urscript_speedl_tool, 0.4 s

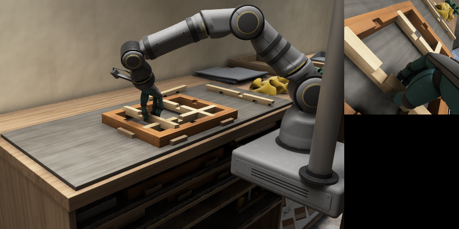R -62 366 1050, -10 99 -9, 67 13 73, 15, tips 14 24 105, 18 52 105, 4 52 105. Base. Camera 415, 1 32 95, 100 -2 0

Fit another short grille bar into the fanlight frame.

speedl(in_tool([0.000, 0.010, 0.005, -0.17, 0.00, 0.00]), a=5)
rq_move(255)
set_thumb([0.000, 0.000, 0.000])
set_index([0.000, 0.000, 0.000])
set_middle([0.000, 0.000, 0.000])
set_base([0.000, 0.000, 0.000])
